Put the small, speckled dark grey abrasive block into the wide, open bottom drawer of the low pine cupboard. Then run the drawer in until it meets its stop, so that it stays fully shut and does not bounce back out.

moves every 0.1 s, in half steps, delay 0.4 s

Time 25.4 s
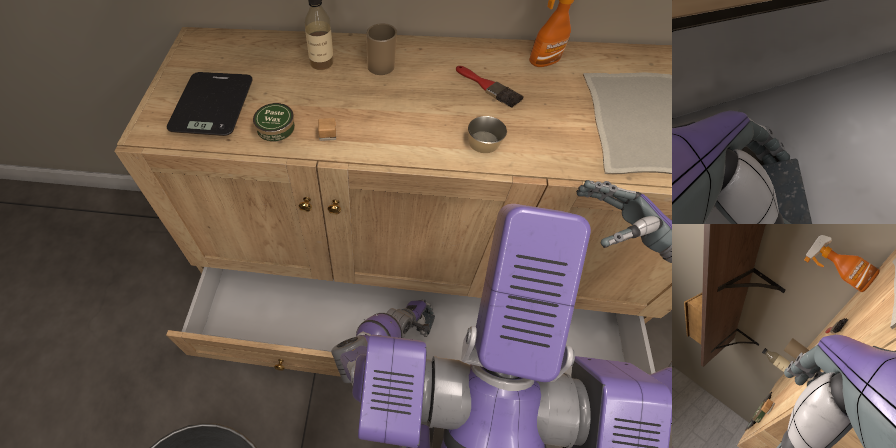C556 R610680369400491496497488599096t515488623i521606624m504606625r487607622e672754312 L554879397539591484475493403070t514494624i524411625m506407625r490458558e494786337

Lm500489500r500501505
Lm500491500r500501505
hold
Lt501500500r500500502
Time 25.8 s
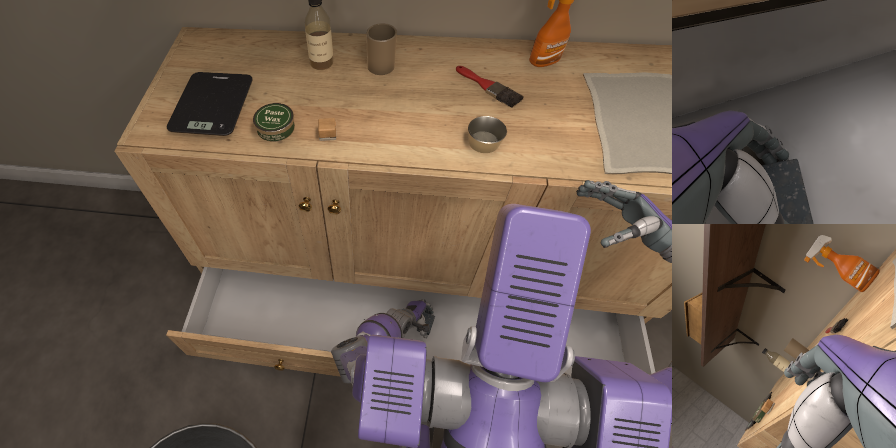C556 R610680369400491496497488599096t515488623i521606624m504606625r487607622e672754312 L554879396539591484475493403084t514502624i524404625m506402625r490459560e494786337

hold
Lm499499500r500500501
hold
L502496500t500499500i500501500m499502500
L500472494498500500500m499505500
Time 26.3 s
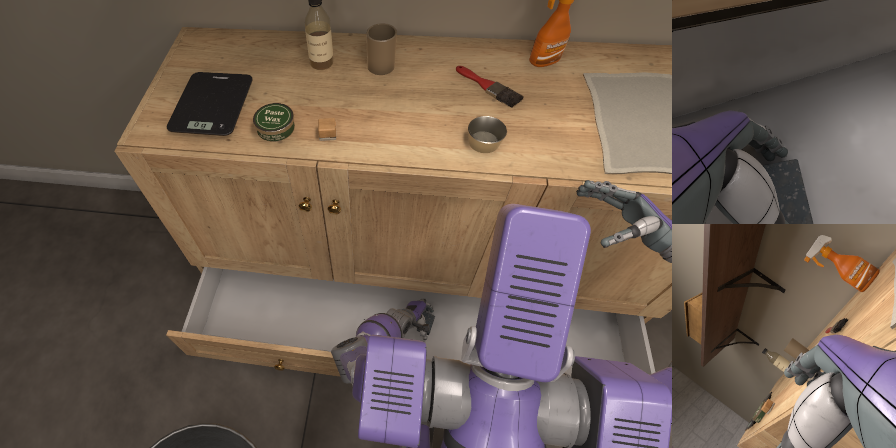C556 R610680369400491496497488599096t515488623i521606624m504606625r487607622e672754312 L554879396539591484475493403091t515504624i524402625m507396625r490460566e494786337

L499448482t500496500i500505500m500508500
L494440452t500498500i500501500m500501500
L490440426t500488501i499506501m500504501r500500498
L488434420t500498500i500503500m500503500r500499500
L489426433t500495500i500508500m500508500r500500501
L490412453500498498500i500508499m500511499r500500501
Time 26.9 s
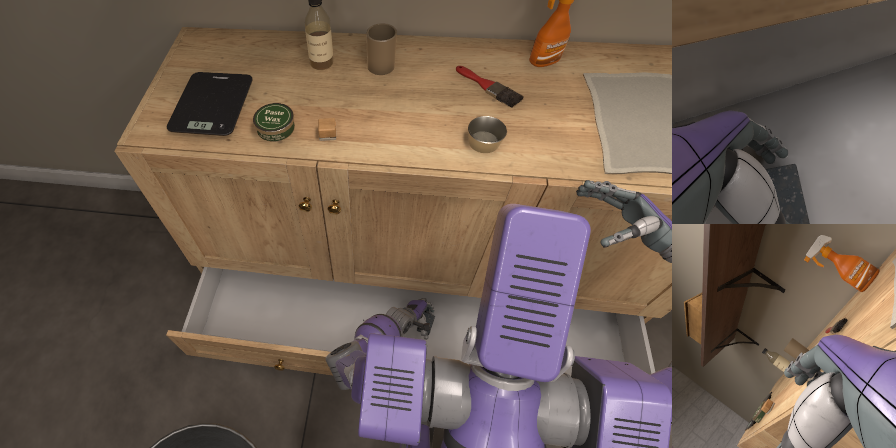C556 R610680369400491496497488599096t515488623i521606624m504606625r487607622e672754312 L554874395539591483475492403085t515502625i524404625m506401625r490460566e489787332

L489402472501496496500t500495500i500505500m500512500
L474400471506490490500t500491500i500507500m500512500
L460408463509482485500t500490499i500508500m500512500e454474415
L449422451510478481500t500491500i500512500m500512500e475476376
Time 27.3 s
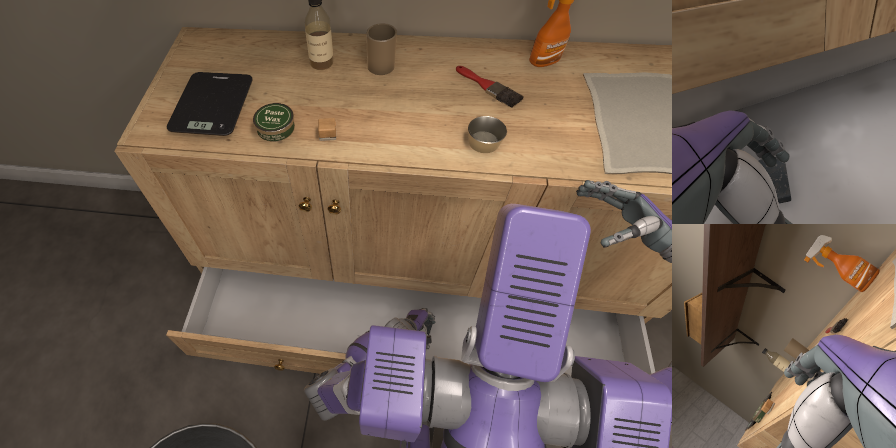C556 R610680369400491496497488599096t515488623i521606624m504606625r487607622e672754312 L552859379538591484476493403074t515496625i524410626m506405625r490460566e476787315

L440434443509476479500t500490500i500512500m500512500e488468354
L432454437511474479500t500490500i500512500m500511500e499454350
L427474432513472478500t500490500i500512500m500506500e512442351
L421490425513470478500t500489500i500506500m500505500e520430359
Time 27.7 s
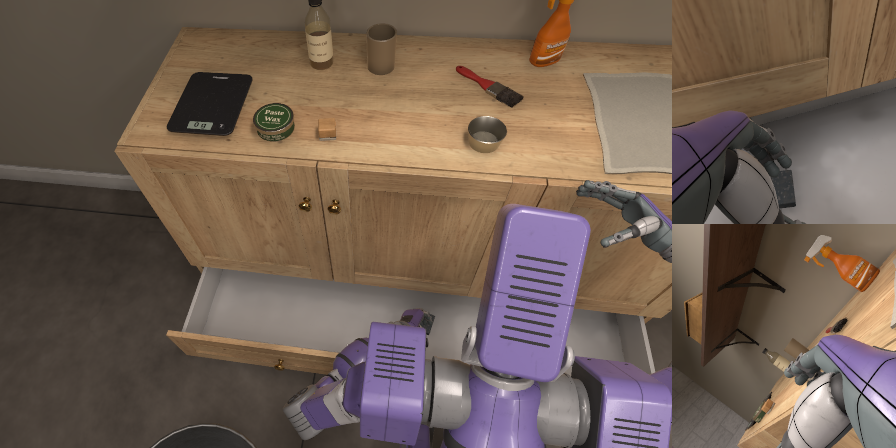C556 R610680369400491496497488599096t515488623i521606624m504606625r487607622e672754312 L546838373545589491484498401052t515487625i524420625m506421625r490460566e466782302

L423502424513470478500t500489500i500506500m500505500e517426388
L421508423513470478500t500495500i500505500m500505500
L422514427514468480500t500495500i500506500m500505500
L431530437512470481500t499495500i500506500m500505500
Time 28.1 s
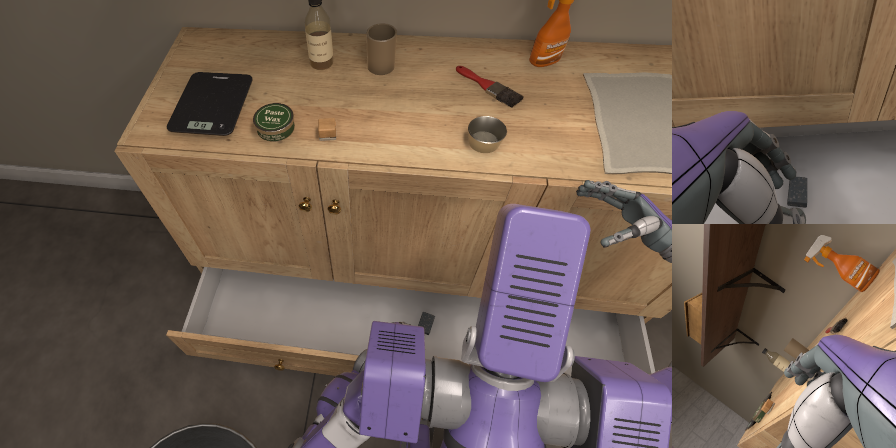C556 R610680369400491496497488599096t515488623i521606624m504606625r487607622e672754312 L530826358560580510506508401023t515474625i524437626m506435625r490460566e466768264

L441548447512472481500t499495500i500506500m500505500e490488500
L458568465510476481500t500494500i500505500m500505500e497524521
L474582486509480485500t500494500m500505500e507552535
L487586505507484488500t501490497i498506498m500505498r500500499e519568543
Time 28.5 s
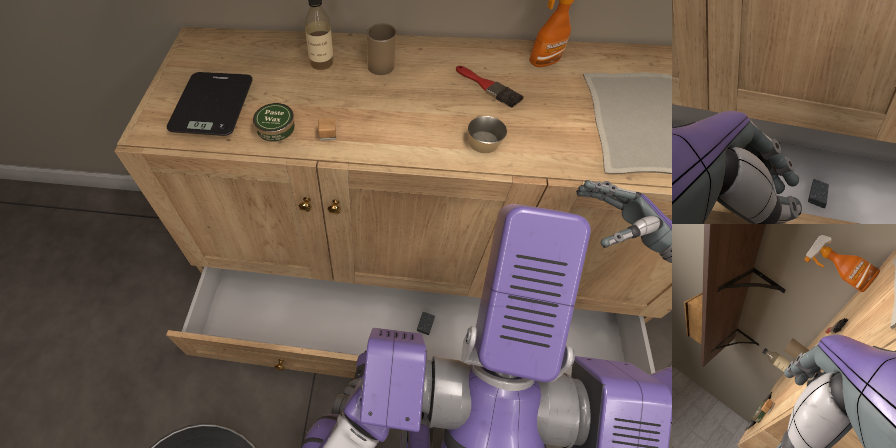C556 R610680369400491496497488599096t515488623i521606624m504606625r487607622e672754312 L514828343566568531529515405008t516465625i524444626m506441626r490460566e464754252

L495574520504486493500t502479491i497511495m499510495r500500497e527566541
L501544535501492496500t502481492i497510496e522546530
L505516544t502486494i498507497m500506497r500500497e512528522
L507504544t501496499i499503499m501502500r500500497e504518517
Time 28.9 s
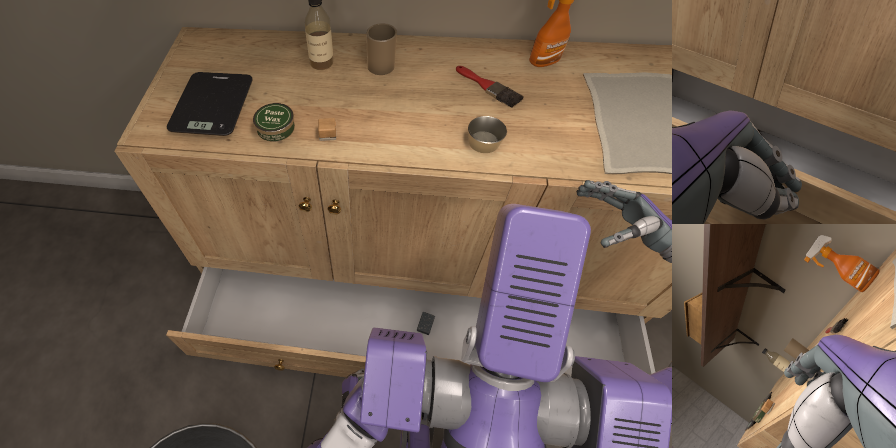C556 R610680369400491496497488599096t515488623i521606624m504606625r487607622e672754312 L507840338568558546545517412000t515459625i524448626m506447626r490460566e464760257

L506500542t500499499i500501499m501500500r500500497
L506498548r500500497
L511498567t500496498i500499500m500495501r500499499
L516498589m500494502
